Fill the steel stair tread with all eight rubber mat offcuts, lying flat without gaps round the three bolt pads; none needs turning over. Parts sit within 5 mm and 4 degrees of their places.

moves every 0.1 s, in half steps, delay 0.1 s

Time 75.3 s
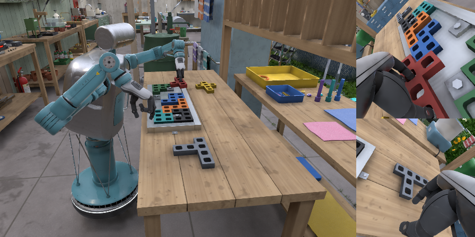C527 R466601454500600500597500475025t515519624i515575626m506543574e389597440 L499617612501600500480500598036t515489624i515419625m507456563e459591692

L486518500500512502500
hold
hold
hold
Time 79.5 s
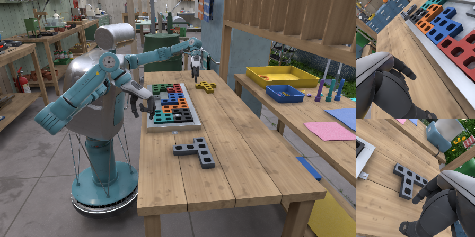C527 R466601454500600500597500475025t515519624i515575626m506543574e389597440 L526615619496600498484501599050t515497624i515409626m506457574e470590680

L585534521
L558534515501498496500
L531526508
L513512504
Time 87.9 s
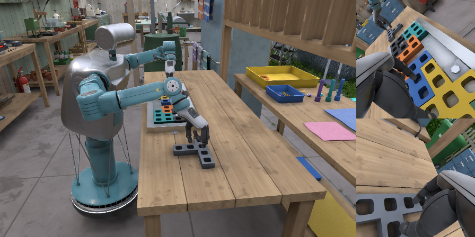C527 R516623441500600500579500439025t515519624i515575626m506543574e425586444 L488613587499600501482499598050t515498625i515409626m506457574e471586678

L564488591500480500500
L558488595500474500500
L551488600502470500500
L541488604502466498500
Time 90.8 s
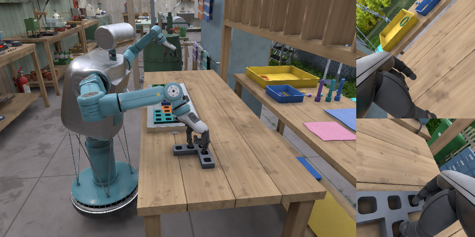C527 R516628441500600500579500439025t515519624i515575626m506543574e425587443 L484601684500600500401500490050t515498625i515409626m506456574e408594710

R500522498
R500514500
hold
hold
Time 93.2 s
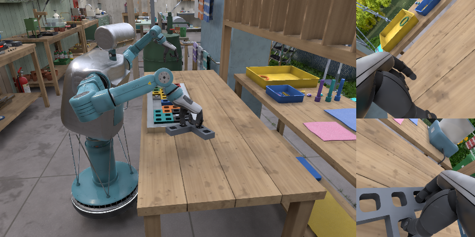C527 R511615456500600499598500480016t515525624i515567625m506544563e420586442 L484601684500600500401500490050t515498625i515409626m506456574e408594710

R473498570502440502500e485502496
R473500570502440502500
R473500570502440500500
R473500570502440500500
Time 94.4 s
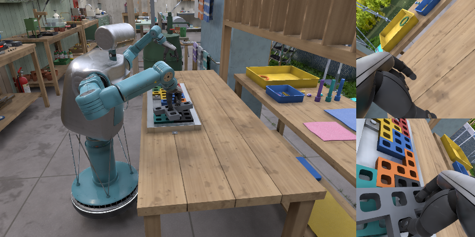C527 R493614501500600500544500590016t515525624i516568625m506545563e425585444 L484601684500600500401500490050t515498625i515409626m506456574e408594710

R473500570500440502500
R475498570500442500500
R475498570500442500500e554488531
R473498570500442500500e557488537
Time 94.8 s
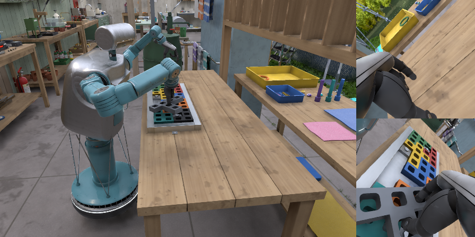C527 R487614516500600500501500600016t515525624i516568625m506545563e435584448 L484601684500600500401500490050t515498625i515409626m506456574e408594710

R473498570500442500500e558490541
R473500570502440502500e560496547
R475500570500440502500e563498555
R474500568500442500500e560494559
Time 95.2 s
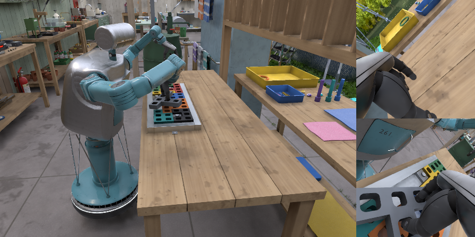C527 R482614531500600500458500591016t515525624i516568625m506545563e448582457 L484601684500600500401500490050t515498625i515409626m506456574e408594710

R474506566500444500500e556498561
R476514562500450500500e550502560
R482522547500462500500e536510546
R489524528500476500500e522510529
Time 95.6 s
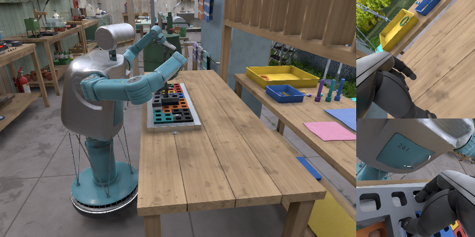C527 R476617546500600500425500566016t515525624i516568625m506545563e462582473 L484601684500600500401500490050t515498625i515409626m506456574e408594710

R495516511e510508513
R499506504500498500500e502502504 L500500500
hold
hold
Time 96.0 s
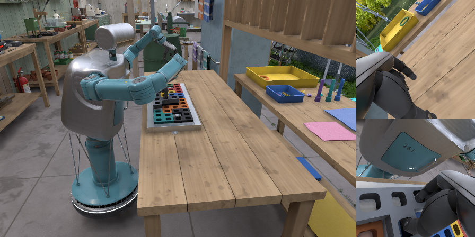C527 R475620547500600500422500562016t515525624i516568625m506545563e463583475 L484601684500600500401500490050t515498625i515409626m506456574e408594710

R502502500493502507500
R504506501485502512500
R502508504489502509500
R500508502
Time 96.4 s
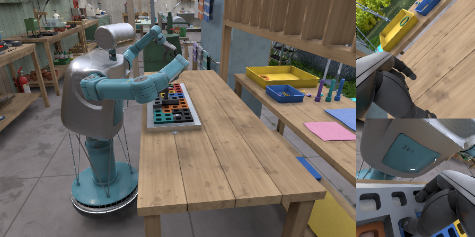C527 R476621547495600494422500563016t515525624i516568625m506545563e465583477 L484601684500600500401500490050t515498625i515409626m506456574e408594710

R500508500
R500510500
R500510500
R500512500
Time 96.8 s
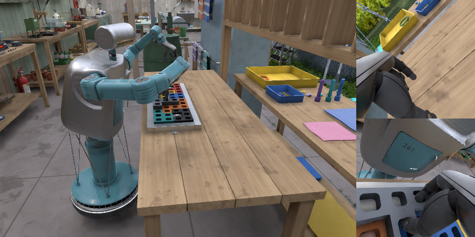C527 R476623547494600493422499563016t515525624i516568625m506545563e465584478 L484601684500600500401500490050t515498625i515409626m506456574e408594710

R500514500
R498514500
R498516500
R500516500
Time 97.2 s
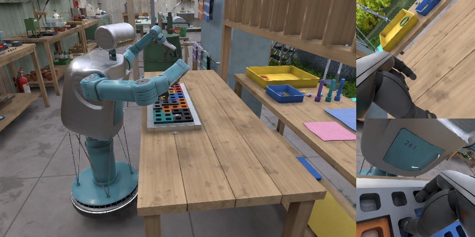C527 R475627547494600493422499563016t515525624i516568625m506545563e465587477 L484601684500600500401500490050t515498625i515409626m506456574e408594710

R500510500
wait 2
R500500500t501510498i501489497
Rt500501500i500500501
Rt500499500i500501500
Rt500499500i500501500
Rt500498500i500502500
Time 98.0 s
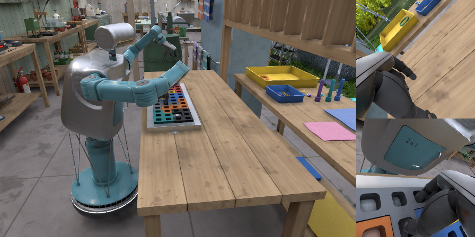C527 R475628547494600493422499563019t515523624i516570626m506545563e465587477 L484601684500600500401500490050t515498625i515409626m506456574e408594710

Rt500497500i500502500
Rt500495500i500506500m500499504
Rt500495500i500505499m500498507
Rt500498500i500503499m500498507
Rm500500506
R500490500m500501505e500488502
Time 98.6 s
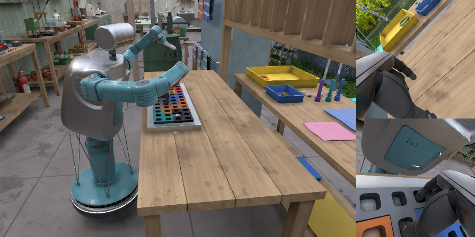C527 R475628547494600493422499563026t515518624i516575625m506543569e465587477 L484601684500600500401500490050t515498625i515409626m506456574e408594710

R500472500e498478502
R499454496
R499440490
R499442476
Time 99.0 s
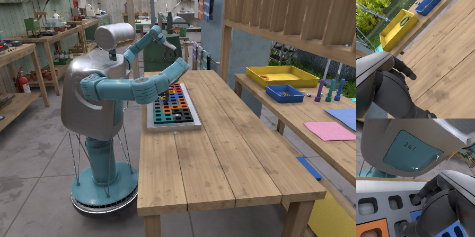C527 R475621547494600493422500563026t515518624i516575625m506544574e465582477 L484601684500600500401500490050t515498625i515409626m506456574e408594710

R496450456
R494456438e471482461
R493456428e467478460
R492454424
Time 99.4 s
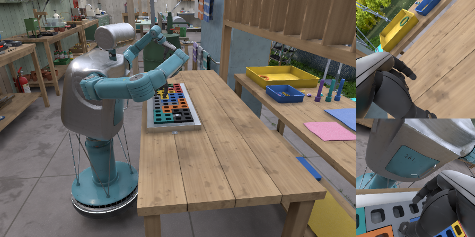C527 R474610536494600494423500563026t515518624i516575625m506544574e459578470 L484601684500600500401500490050t515498625i515409626m506456574e408594710

R492450422
R492450424
R495456428
R494468440
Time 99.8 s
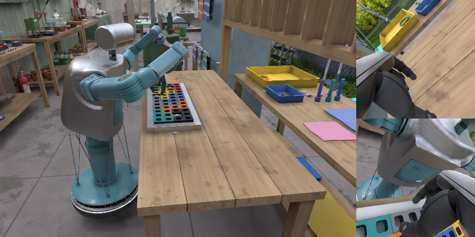C527 R473601522494600494423499563026t515518624i516575625m506544574e453577464 L484601684500600500401500490050t515498625i515409626m506456574e408594710

R497478458e482490486
R497488478
hold
hold
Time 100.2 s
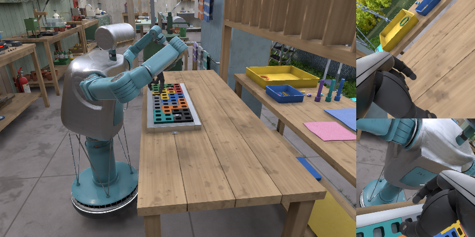C527 R472596512494600494422499563026t515518624i516575625m506544574e449576460 L484601684500600500401500490050t515498625i515409626m506456574e408594710

hold
hold
hold
hold
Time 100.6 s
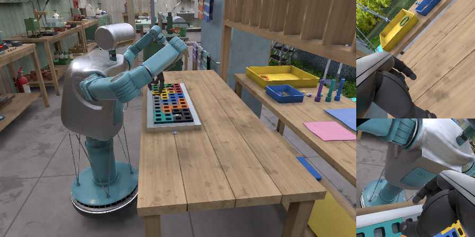C527 R472596512494600493422499563026t515518624i516575625m506544574e449576460 L484601684500600500401500490050t515498625i515409626m506456574e408594710

hold
hold
hold
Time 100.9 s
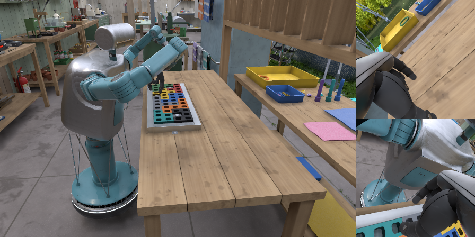C527 R472596512494600493422499563026t515518624i516575625m506544574e449576460 L484601684500600500401500490050t515498625i515409626m506456574e408594710

hold
hold
hold
hold
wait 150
done
